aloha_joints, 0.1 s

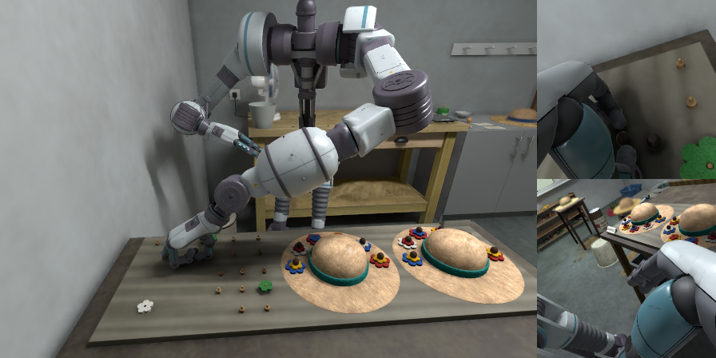R joints -9 48 3 136 103 -85 -5, 222 -175 202, -69 37 -62, 51 86 -4, 119, tips 21 -14 152, 30 130 154, 6 130 155. L joints 86 18 -110 81 63 -26 35, 690 -155 18, -7 -12 -99, -67 75 -4, 13, tips 24 -35 133, 26 -82 135, 9 -54 93. Torso joints 550. Base. Camera 1189 247 541, -86 -30 -41, -32 95 -1
[1.503, 0.306, -1.920, 1.408, 1.093, -0.445, 0.603, 0.11, 0.024, -0.035, 0.133, 0.026, -0.082, 0.135, 0.009, -0.054, 0.093, -0.163, 0.843, 0.048, 2.365, 1.800, -1.476, -0.080, 1.00, 0.021, -0.014, 0.152, 0.030, 0.130, 0.154, 0.006, 0.130, 0.155, 0.550, 0.000, 0.000, 0.000]

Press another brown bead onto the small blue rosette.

[1.504, 0.307, -1.919, 1.409, 1.091, -0.446, 0.604, 0.08, 0.024, -0.038, 0.133, 0.026, -0.078, 0.135, 0.009, -0.054, 0.093, -0.163, 0.843, 0.048, 2.366, 1.800, -1.475, -0.080, 1.00, 0.021, -0.014, 0.152, 0.030, 0.130, 0.154, 0.006, 0.130, 0.155, 0.550, 0.000, 0.000, 0.000]
